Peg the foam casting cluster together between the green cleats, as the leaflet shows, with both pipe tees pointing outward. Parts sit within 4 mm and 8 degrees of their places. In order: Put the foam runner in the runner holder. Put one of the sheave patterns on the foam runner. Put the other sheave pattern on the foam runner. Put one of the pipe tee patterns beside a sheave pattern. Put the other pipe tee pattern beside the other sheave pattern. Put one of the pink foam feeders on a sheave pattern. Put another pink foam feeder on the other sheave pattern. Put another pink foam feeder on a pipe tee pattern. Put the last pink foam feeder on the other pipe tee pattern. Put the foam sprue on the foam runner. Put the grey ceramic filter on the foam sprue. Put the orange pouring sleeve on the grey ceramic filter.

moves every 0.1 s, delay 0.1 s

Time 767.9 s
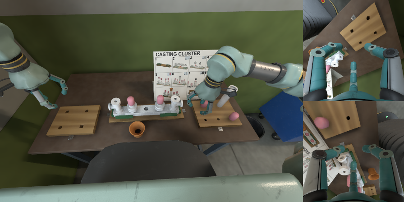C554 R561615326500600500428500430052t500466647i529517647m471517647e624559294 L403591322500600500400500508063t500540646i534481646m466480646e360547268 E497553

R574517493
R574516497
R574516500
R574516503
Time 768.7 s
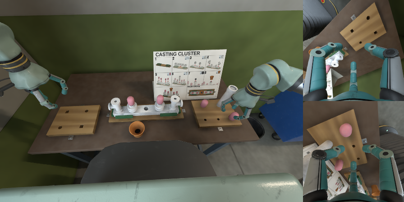C553 R606626328499600500428499430052t500466647i529517647m471517647e640558266 L403591323500600500400500508063t500540646i534481646m466480646e360547269 E497553

R533506504
R519503502
R510501501
R505500500
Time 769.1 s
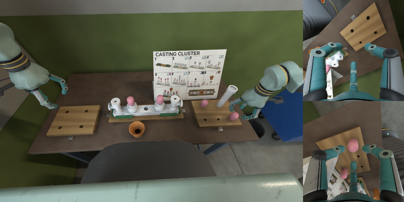C554 R614628329500600500428500430052t500466647i529517647m471517647e640558264 L403591323500600500400500508063t500540646i534481646m466480646e360546269 E497553

hold
R502499499
hold
hold
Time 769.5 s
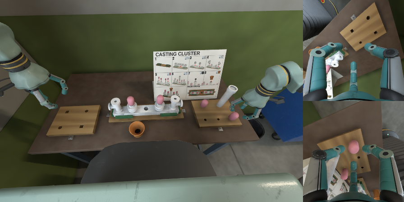C554 R615628329500600500428500430052t500466647i529517647m471517647e640558264 L403591323500600500400500508063t500540646i534481646m466480646e360546269 E497553

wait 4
R498498499
hold
hold
hold
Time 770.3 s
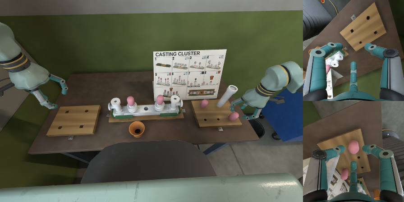C554 R615628329500600500428500430052t500466647i529517647m471517647e640558264 L403591323500600500400500508063t500540646i534481646m466480646e360546269 E497553

R499499499
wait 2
R499505499
R499511499
R499521499
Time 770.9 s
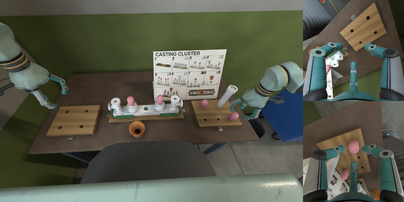C553 R615629329500600500428500430052t500466647i529517647m471517647e640558264 L403591323500600500400500508063t500540646i534481646m466480646e360546269 E497553

R499528499t500504500i496498500m504498500
R499528499t500508500i493496500m507496500
R498524499t500504499i495497499m505497499
R499514499t500502500i498499500m503498500
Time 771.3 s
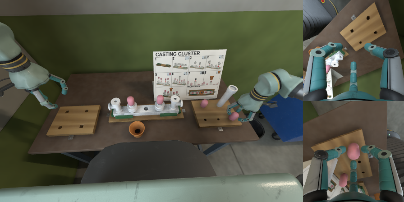C554 R614638329500600500428500430040t500472646i524514646m476514647e640561265 L403591323500600500400500508063t500540646i534481646m466480646e360546269 E497553

R499507499t500505500i496498500m504497500
Rt500504500m504498500
Rt500502500i499499500m501500500
Rt500503499i496497498m505497498
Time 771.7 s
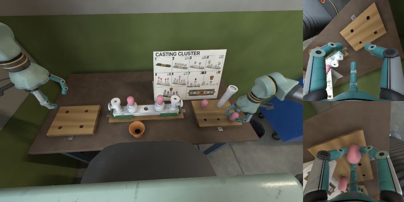C554 R614640329500600500428500430034t500475646i522513647m478512647e639562266 L403591323500600500400500508063t500540646i534481646m466480646e360546269 E497553

Rt500504499i494497498m506496498
Ri494497498m507496498
hold
R500498499m505498498
R500492499
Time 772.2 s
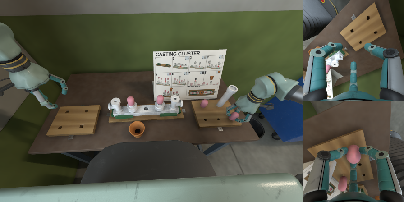C554 R614640329500600500428500430032t500476646i521512646m480511646e639562266 L403591323500600500400500508063t500540646i534481646m466480646e360546269 E497553

R499485499
R493477498
R484471497
R467469495
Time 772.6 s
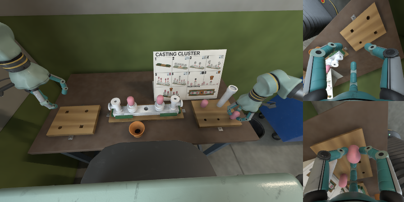C554 R612635329500600500428500430031t500476646i521512646m480511646e640560265 L403591322500600500400500508063t500540646i534481646m466480646e360546269 E497553

R450470494
R437474493
R430477492e487501533
R427480492e482501541
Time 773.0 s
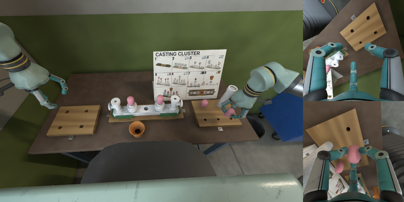C553 R595626327500600500428500430031t500476646i521512646m480511646e638560271 L403591323500600500400500508063t500540646i534481646m466480646e360546269 E497553

R426481491
R425482491
R425483490
R425483491
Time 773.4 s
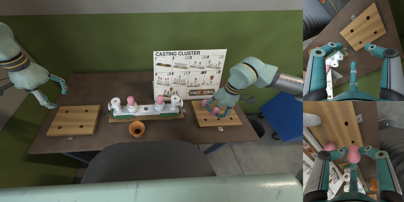C554 R575621326500600500428500430030t500476646i520511646m481511646e633560281 L403590323500600500400500508063t500540646i534481646m466480646e360546269 E497553

R426483491
R426482493
R425482494
R425483497t500504499i496497499m503497499
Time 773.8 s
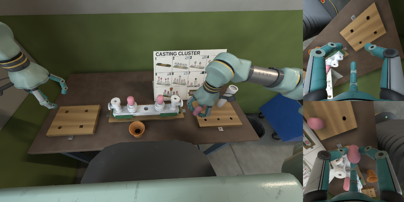C554 R549615324500600500428500430030t500477646i520511646m481511646e616562303 L403590322500600500400500508063t500540646i534481646m466480646e360546269 E497553

R425483499
R425483501
R425482503
R426482505
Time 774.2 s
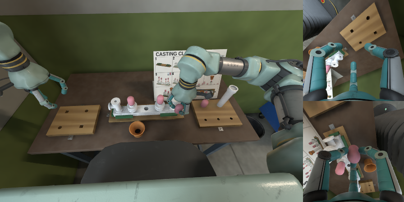C554 R526610324500600500428500430030t500477646i520511646m480511646e595561319 L403590322500600500400500508063t500540646i534481646m466480646e360546268 E497553

R426482507
R427483509
R427483512
R428483514
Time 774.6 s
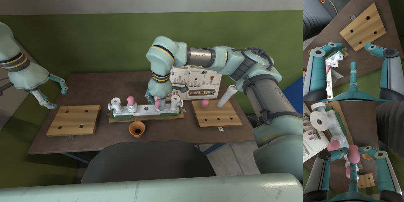C554 R502605328501600500428500430030t500477646i520511646m480511646e572557327 L403591322500600500400500508063t500540646i534481646m466480646e360546268 E497553

R428483516
R429483517
R429484518
R429486518t500502499i497499499
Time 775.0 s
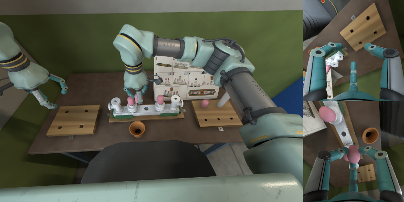C554 R480600333501600499428500430030t500477646i520511646m480511646e549551329 L403591322500600500400500508063t500540646i534481646m466480646e361546268 E497553

R429491518m504498499
R435501516
R445510514t500503498i497498498m504498498
R463515510
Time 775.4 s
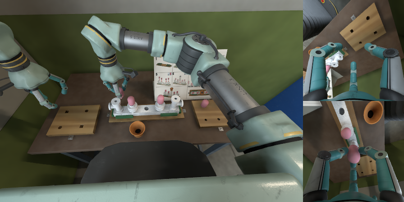C554 R459600339501600499428500430030t500477646i520511646m480511646e528548325 L404591322500600500400500508063t500540646i534481646m466480646e361546269 E497553

R480516505
R492512502
R498508500
hold
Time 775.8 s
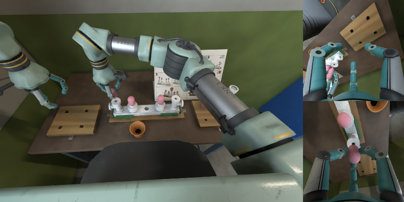C554 R453604341500600500428500430030t500477645i520511646m480511646e522551323 L404590322500600500400500508063t500540646i534481646m466480646e361546269 E497553

R501502499
hold
Rt500502500i498499500m502499500
hold
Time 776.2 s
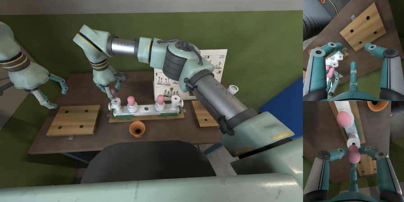C554 R453605341500600500428500430030t500477646i520511646m480511646e522551323 L404590322500600500400500508063t500540646i534481646m466480646e361546269 E497553

hold
Rm503498499
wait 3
R502499498
R503499498
hold
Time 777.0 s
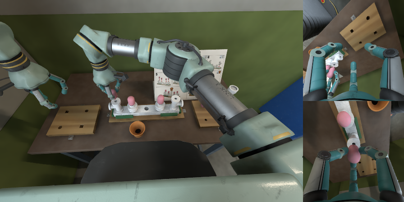C554 R453605341500600500428500430031t500477646i521511646m480511647e522551324 L404590322500600500400500508063t500540646i534481646m466480646e361546269 E497553

hold
hold
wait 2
R501502499
R502504499
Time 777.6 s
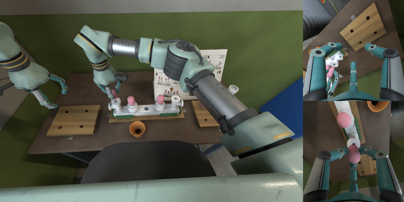C554 R454605341500600500428500430031t500477646i521511646m480511647e522552324 L404590322500600500400500508063t500540646i534481646m466480646e361546269 E497553

R502506499
R502506499
R502507499
R501507499
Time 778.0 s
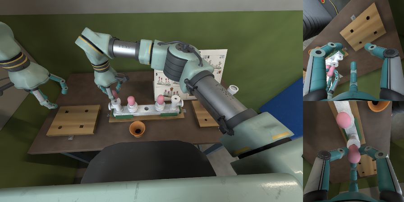C554 R454607341500600500428500430031t500477646i521511646m480511647e522553324 L404590322500600500400500508063t500540646i534481646m466480646e361546269 E497553

R501507499
R501507499
R501507498e498511498
R502507498
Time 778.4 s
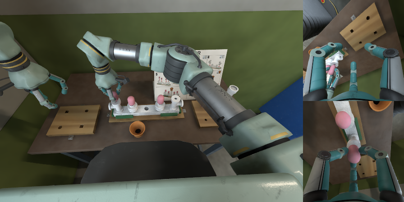C554 R454610341500600500428500430031t500477646i521511646m480511647e522555324 L404590322500600500400500508063t500540646i534481646m466480646e361546269 E497553

R502506498
R502506499
hold
R501501499
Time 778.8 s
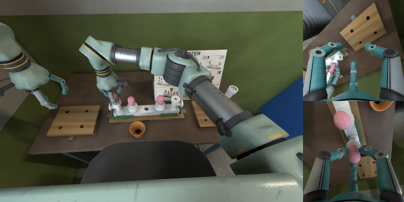C554 R454613341500600500428500430031t500477646i521511646m480511647e522558323 L404591322500600500400500508063t500540646i534481646m466480646e361546269 E497553

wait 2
Rt500501499i498499499m502499499
Rt500501500i499500500m501500500
Rt500499500i501501500m499501500
Rt500497500i503501500m498501500
Rt500496500i504502500m496502500
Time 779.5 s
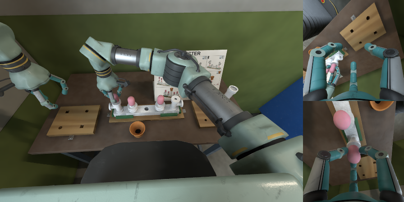C554 R454613341500600500428500430033t500475646i522512646m479512647e522558323 L404591322500600500400500508063t500540646i534481646m466480646e361546269 E497553

Rt500494500i506503500m494503500
Rt500493500i506504500m492504500
Rt500494500i505503500
Ri503502500
